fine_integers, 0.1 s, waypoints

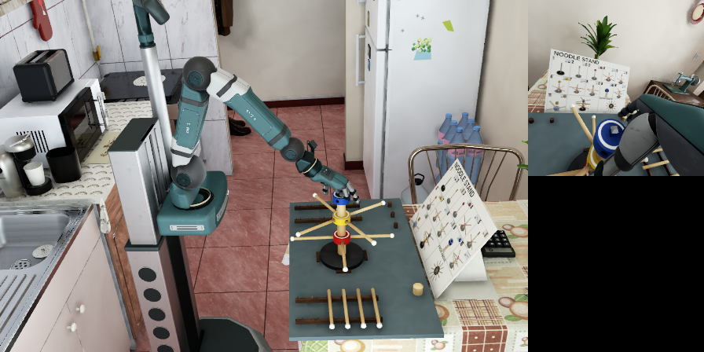R 550 -3 263, 21 32 -92, 86 -51 2, 71, tips 15 -11 123, 15 105 124, 6 43 74. Base. Camera 531 -1474 1192, -13 86 -50, 99 11 -8
55038,-322,26277,-25299,-14555,-5158,7057,1506,-1147,12293,1486,10473,12372,645,4347,7412,0,0,0

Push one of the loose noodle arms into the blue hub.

54786,-672,26474,-25306,-14389,-5278,6070,1506,-87,12344,1486,9316,12275,646,4347,7441,5,0,-6
